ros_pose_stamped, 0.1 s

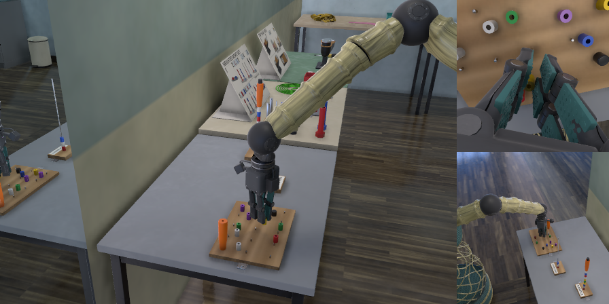R 796 38 62, 0 -1 -100, -27 -96 1, 12. Camera 319 962 744, 48 -76 -43, -84 -54 1
pose: {position: {x: 0.7964, y: 0.0380, z: 0.0615}, orientation: {x: 0.991, y: -0.134, z: 0.001, w: 0.003}}
gripper: {position: 0.0121}

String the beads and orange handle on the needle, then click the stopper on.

pose: {position: {x: 0.7982, y: 0.0333, z: 0.1107}, orientation: {x: 0.990, y: -0.143, z: 0.001, w: 0.003}}
gripper: {position: 0.0000}
